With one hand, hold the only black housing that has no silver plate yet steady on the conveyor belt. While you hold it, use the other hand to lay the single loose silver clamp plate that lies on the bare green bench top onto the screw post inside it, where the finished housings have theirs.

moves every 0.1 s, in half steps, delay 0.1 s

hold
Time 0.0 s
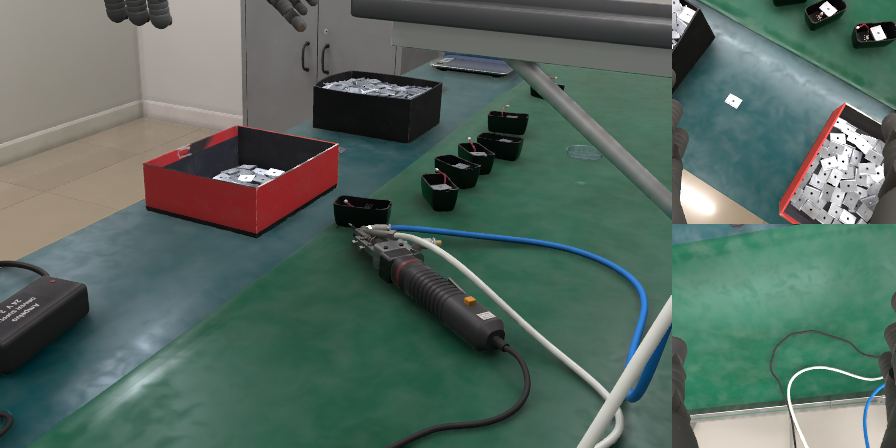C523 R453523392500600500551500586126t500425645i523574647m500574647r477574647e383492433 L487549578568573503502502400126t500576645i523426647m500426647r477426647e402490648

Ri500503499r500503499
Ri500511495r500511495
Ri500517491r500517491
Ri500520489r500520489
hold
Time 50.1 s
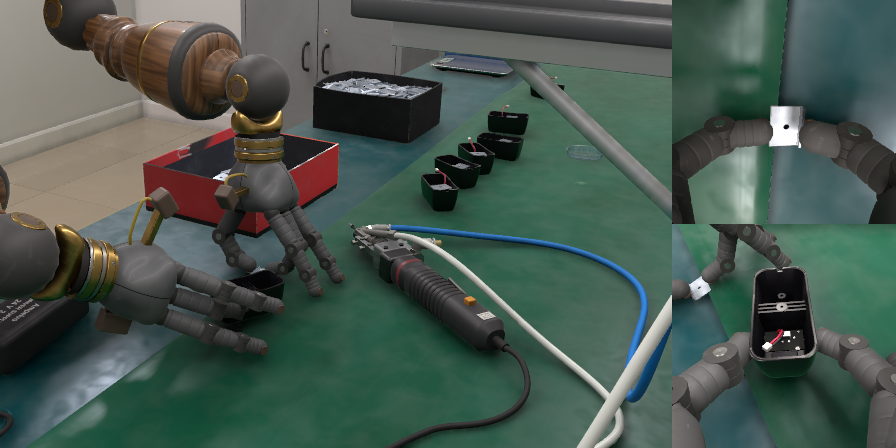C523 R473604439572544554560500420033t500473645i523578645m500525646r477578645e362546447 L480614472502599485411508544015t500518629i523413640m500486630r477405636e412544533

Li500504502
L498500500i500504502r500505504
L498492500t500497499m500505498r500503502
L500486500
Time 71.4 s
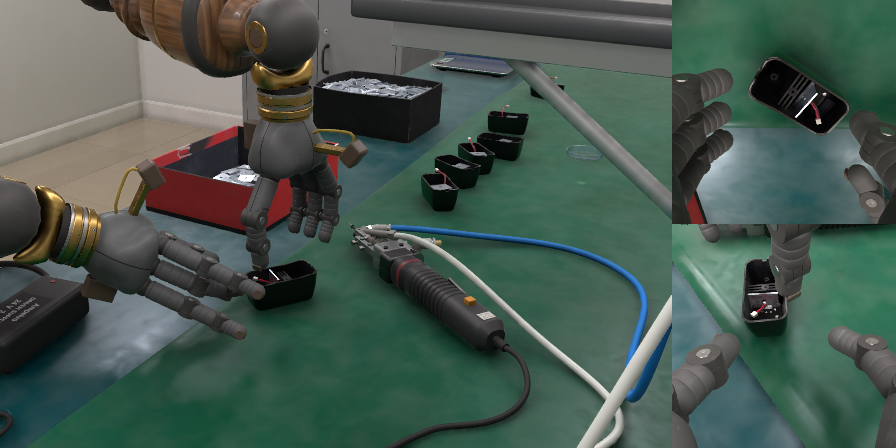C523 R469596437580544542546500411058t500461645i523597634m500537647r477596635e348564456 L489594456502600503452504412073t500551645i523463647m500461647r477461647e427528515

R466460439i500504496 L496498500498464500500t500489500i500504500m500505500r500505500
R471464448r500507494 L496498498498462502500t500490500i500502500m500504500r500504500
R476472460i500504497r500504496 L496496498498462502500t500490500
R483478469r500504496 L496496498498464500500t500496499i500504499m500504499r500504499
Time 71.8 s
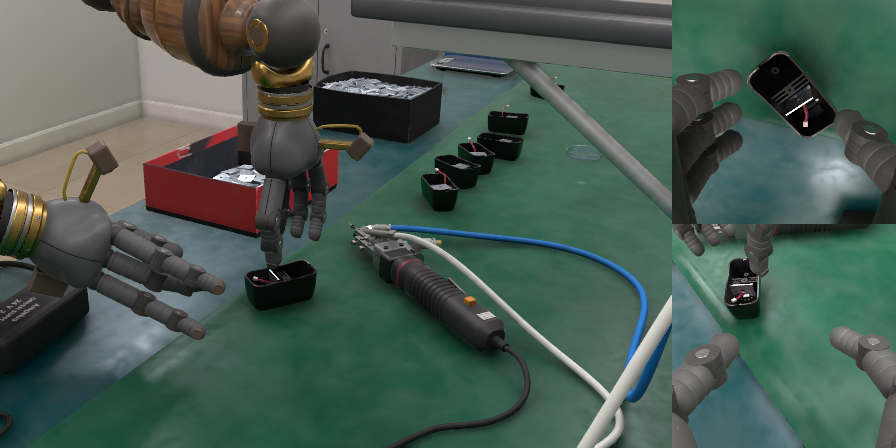C523 R462588425580544542546500411059t500461645i523601630m500538647r477601630e343563447 L488593456501600502479502402057t500540645i523466647m500466647r477466647e427528515

R488482477r500501499 L494498497498464500500t500498500i500501500m500501500r500501500
R493490487 L494498497498464502500t500497500i500502500m500502500r500502500
L494498497500464502500t500491499i500503500m500504500r500504500
R500500500 L496498496500464502500t500498500i500499500m500501500r500501500
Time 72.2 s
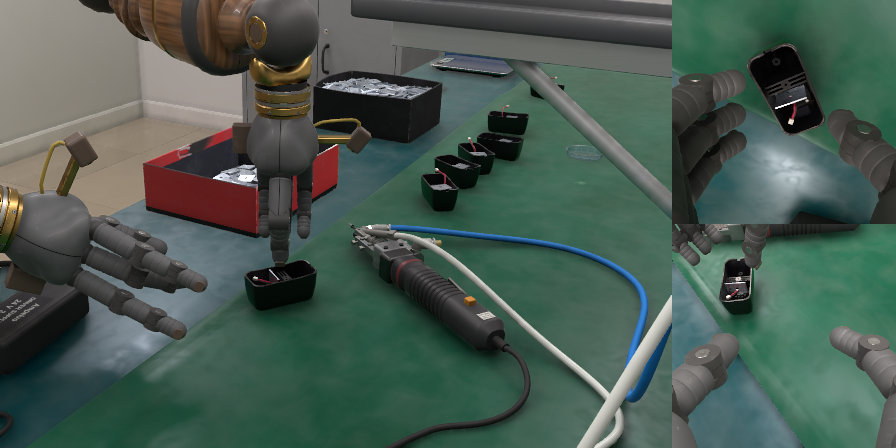C523 R460586422579544542547500411059t500461645i523603629m500538647r477603629e342563444 L487593455500600501507501400051t500536645i523468646m500468647r477468647e427528515

L495498494498464500500t500499500m500498500r500499500
L494498497498464500500m500497500r500497500
L494498497498468502500
L494498497498474502500
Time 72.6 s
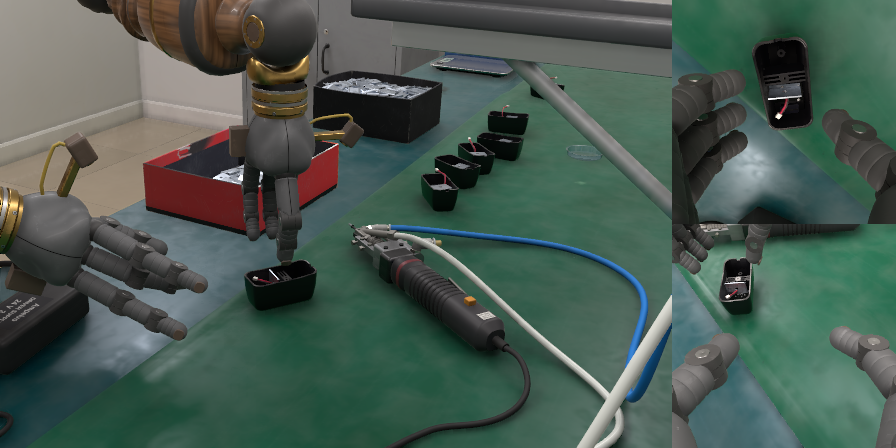C523 R460586422580544542547500411059t500461645i523603629m500538647r477603629e342563444 L486593454498600500533500406050t500535645i523467646m500467647r477467647e426528514

L496498496500478500500
L498500498500482500500
L498498498500486500500
hold
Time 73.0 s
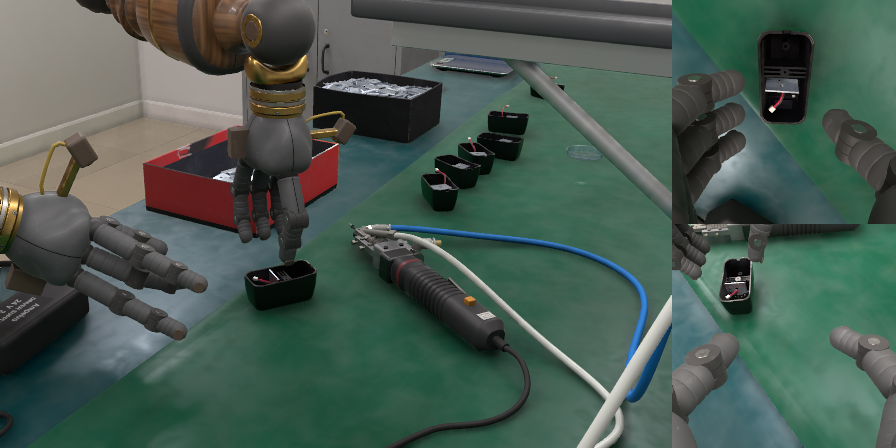C523 R460586422580544542546500411059t500461645i523603629m500538647r477603629e342563444 L485593453498600499546500411051t500535645i523467646m500467647r477467647e426529514

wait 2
Lt500502501i500496501m500498501r500496501
Lt500512503i500482502m500488502r500484501
Lt500523504i500459499m500475503r500458498
Lt500534501i500446490m500469501r500442487
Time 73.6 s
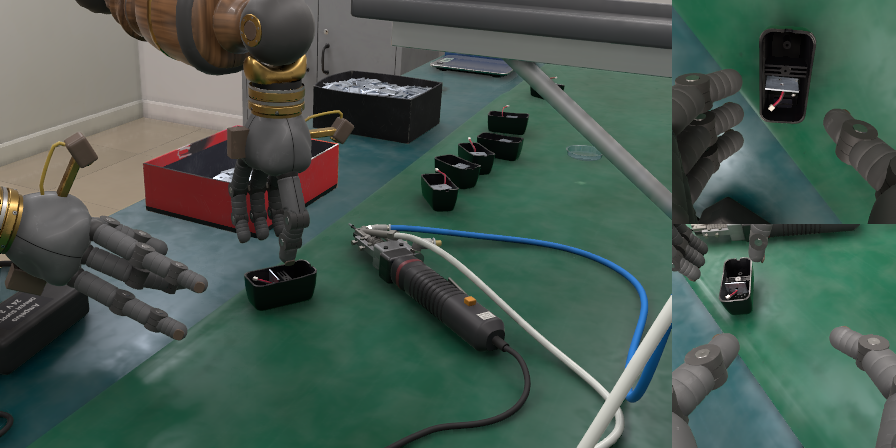C523 R460586422580544542546500411059t500461645i523603629m500538647r477603629e342563444 L485593453498600499547500412061t500540647i523458648m500461648r477458648e426529514

Lt500530498i500450483m500470497r500453487
Li500473488r500471487
Lt500512497i500486491m500490497r500485489
Lt500508497i500491493r500493494
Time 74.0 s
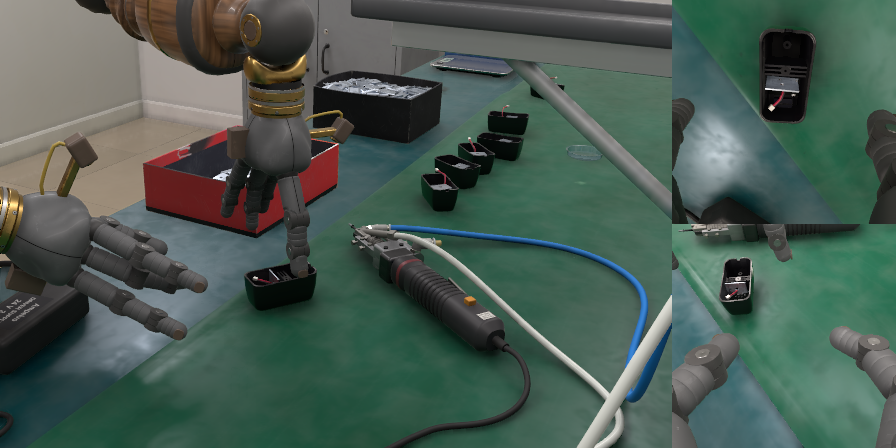C523 R460586422580544542546500411059t500461645i523603629m500538647r477603629e342563444 L485593453498600499547500412124t500570647i523405635m500429647r477404635e426529514

Lt500505498m500498500
L500500500500502500500t500493499m500509500r500495495
L500500500500508500500t500488500m500513500
L500500500500514500500t500488500
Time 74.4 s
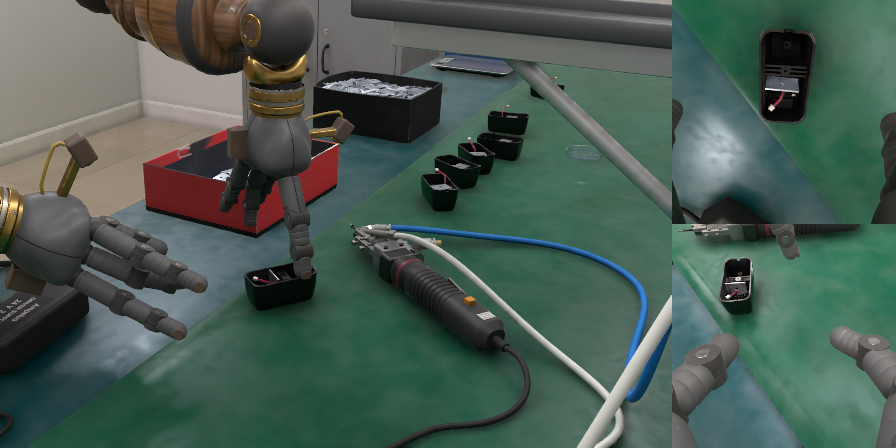C523 R460586422580544542546500411059t500461645i523603629m500538647r477603629e342563444 L485593453498600499545500411123t500572645i523398630m500431647r477402633e426528514

L500500500500518500500t500491500m500511500
L500500500500522500500t500493500m500512500
L500500500502526500500t500494499m500512500
L500500500502528500500t500494499m500512500
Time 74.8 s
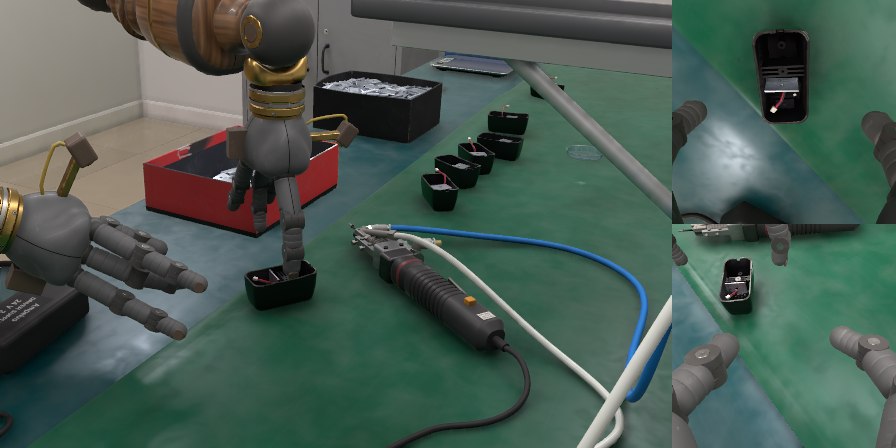C523 R460586422580544542546500411059t500461645i523603629m500538647r477603629e342563444 L485593453498600500531501405097t500560646i523398629m500446647r477402633e427527514

L498500498502528500500t500493499m500512500
L498500498500528500500t500492500m500512500
L500500498500526500500t500491500m500512500
L500502500502526500500t500491500m500512500
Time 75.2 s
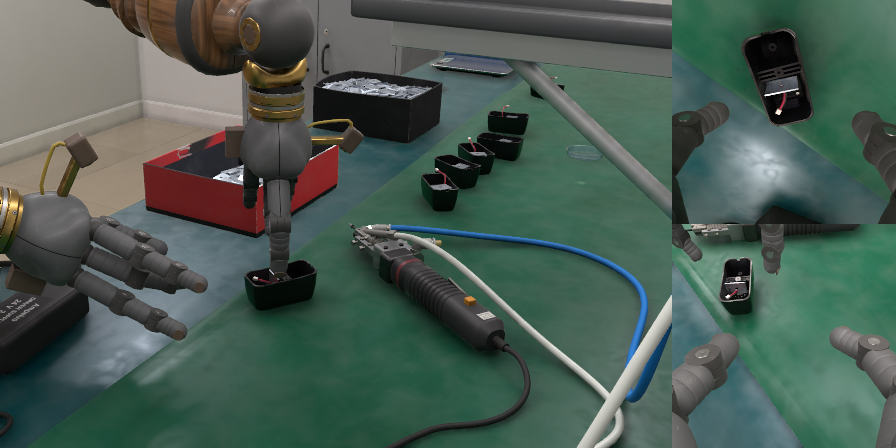C523 R460586422580544542546500411059t500461645i523603629m500538647r477603629e342563444 L485593453498600501510501401076t500553645i523398629m500460647r477402633e427526513

L500500500502528500500t500491500m500512500
L500500498500528500500t500491500m500512500
L500500498500526500500t500491500m500512500
L498500500502526500500t500489500m500512500
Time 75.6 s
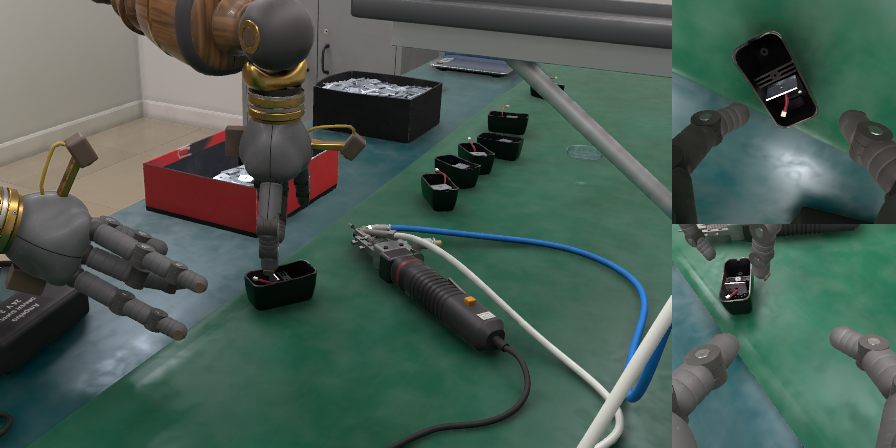C523 R460586422580544542546500411059t500461645i523603629m500538647r477603629e342563444 L485594452499600503489502401053t500544645i523398629m500473647r477402633e427525513

L498500500502528500500t500488500m500512500
L500500498502528500500t500488500m500506500
L500500498502526500500t500488500m500506500
L500502500502526500500t500488500
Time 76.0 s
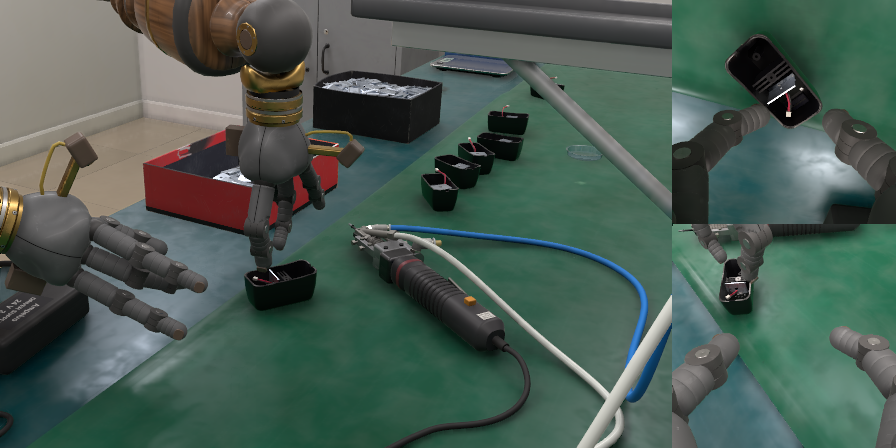C523 R460586422580544542546500411059t500461645i523603629m500538647r477603629e342563444 L485594452500600504469504405030t500532645i523398629m500484647r477402633e428523512

L500502500500528500500t500487500
L500500500500528500500t500487500
L498500500502526500500t500495498i500501501m500508497r500496497
L498500498502526500500t500497500i500499500m500500499r500496496
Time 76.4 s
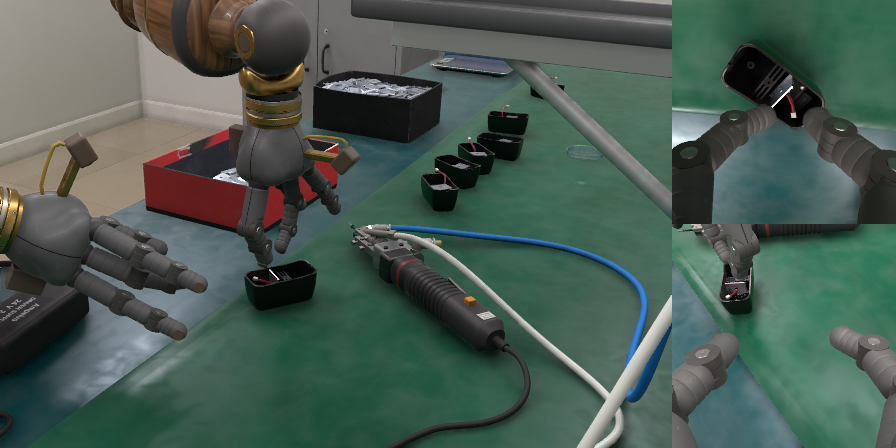C523 R460586422580544542546500411059t500461645i523603629m500538647r477603629e342563444 L485594452500600505450505414014t500519645i523398629m500487647r477402633e428523512

L500502498500528500500t500496499m500504498
L500502500500528500500t500492497i500504503m500509496r500501500
L500500502502526500500t500499500i500501500m500499501r500498499
L500500500502526500500t500497499i500501500m500503499r500501501
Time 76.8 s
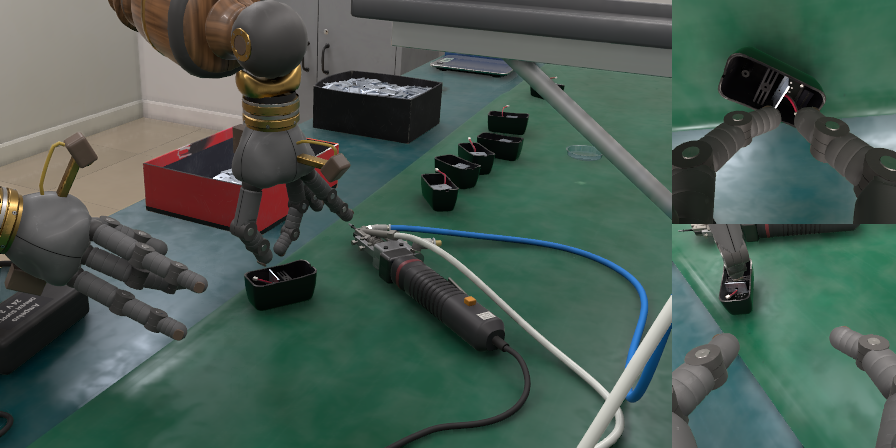C523 R460586422580544542546500411059t500461645i523603629m500538647r477603629e342563444 L485595452502600506433505426002t500514644i523401632m500494644r477399630e427523511

L500500498502528500500t500501502m500492503r500498499
L500500500502526500500i500495495
L500500500500524500500
L498502500500522502500
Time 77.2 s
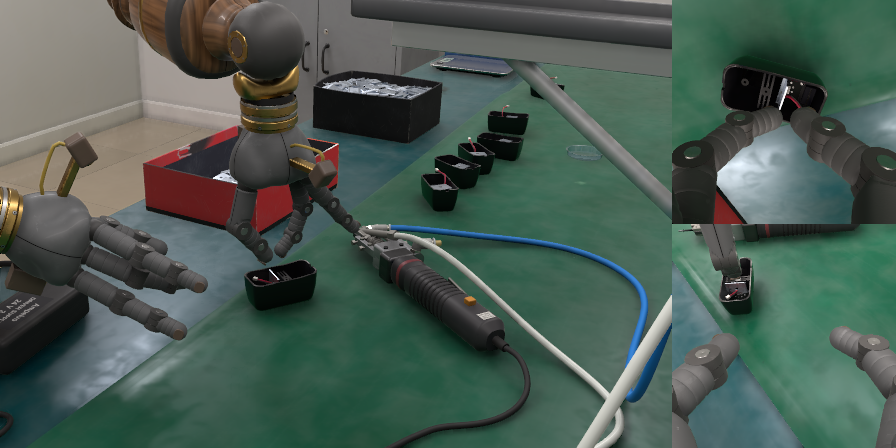C523 R460586422580544542546500411059t500461645i523603629m500538647r477603629e342563444 L485595452503600507419506442008t500514645i523403634m500489646r477397629e427523511

L498500500502520500500
L500498500500516500500
L500500500500510500500
L500500500500506500500
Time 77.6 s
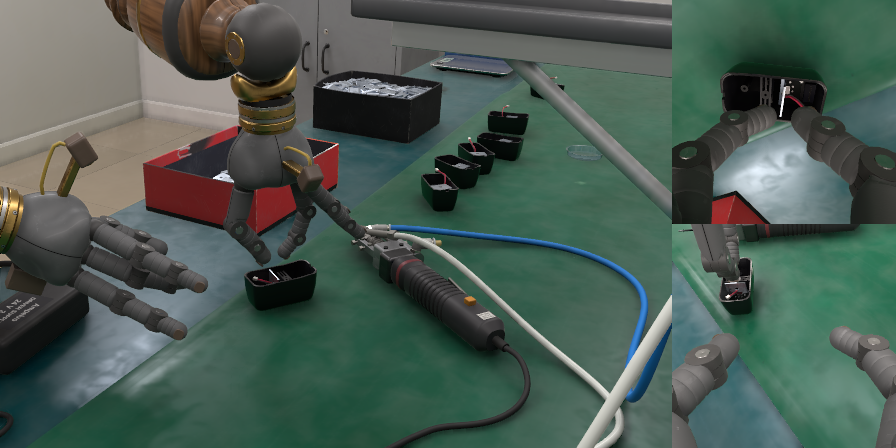C523 R460586422580544542546500411059t500461645i523603629m500538647r477603629e342563444 L485595452503600506412506453009t500514645i523402633m500487646r477397629e427523511

hold
hold
L500508502
L500516502498500498500
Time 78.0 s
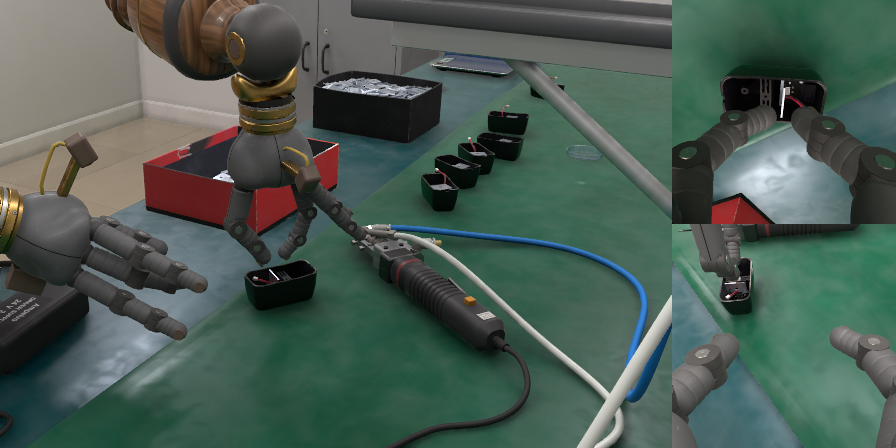C523 R460586422580544542546500411059t500461645i523603629m500538647r477603629e342563444 L485596452503600506411506455009t500514645i523402633m500487646r477397629e427523511

L502518502
L500518502498500498500
L500514502
L498514500498502498500
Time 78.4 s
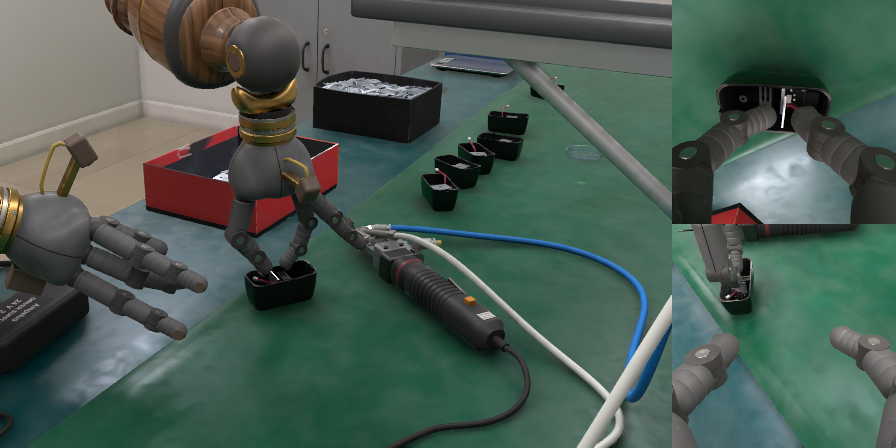C523 R460586422580544542546500411059t500461645i523603629m500538647r477603629e342563444 L485600452505600505411506455009t500514645i523402633m500487646r477397629e427524512

L500510500
L500508500498500500500
L502504500
L500502500
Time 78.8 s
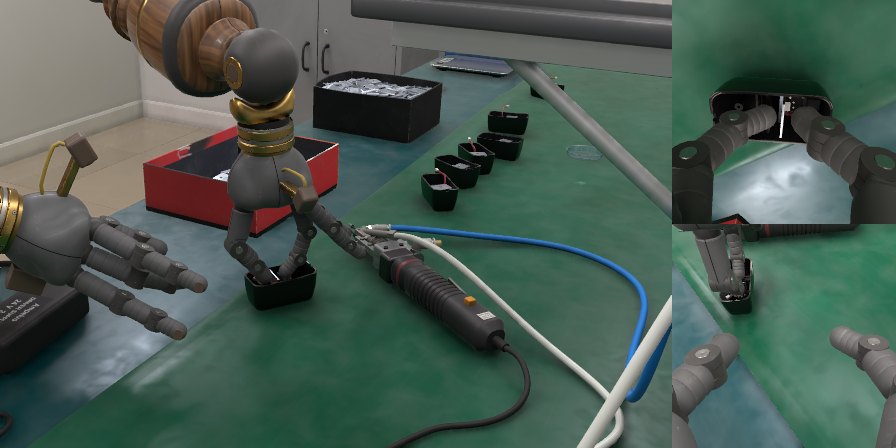C523 R460586422580544542546500411059t500461645i523603629m500538647r477603629e342563444 L486602452505600504411506455009t500514645i523402633m500487646r477397629e427525512

L498502500
hold
hold
L498500500t500498499m500502499
L498498500t500494498i500497497m500508497r500501501
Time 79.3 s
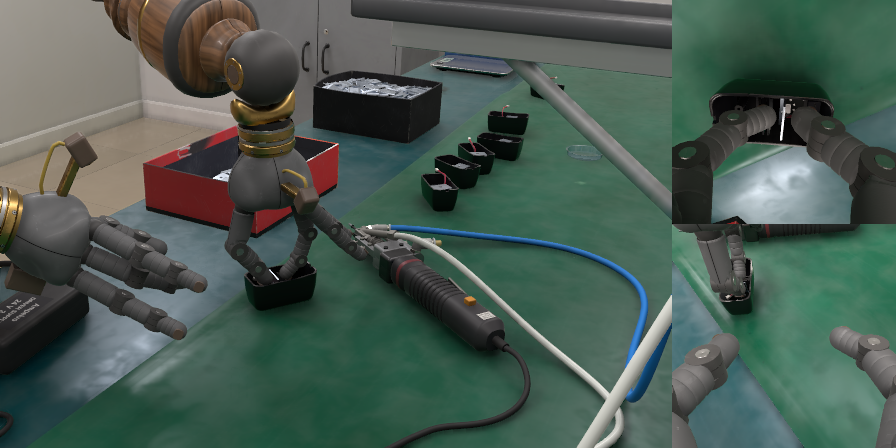C523 R460586422580544542546500411059t500461645i523603629m500538647r477603629e342563444 L485602452505600504411506455009t500514645i523402633m500487646r477397629e427525512

Lt500489495i500499500m500516493r500504504
Lt500486494i500503502m500520491r500508506
L500500500i500505504m500515493r500508506
L498502500t500496499i500506505m500504499r500506505
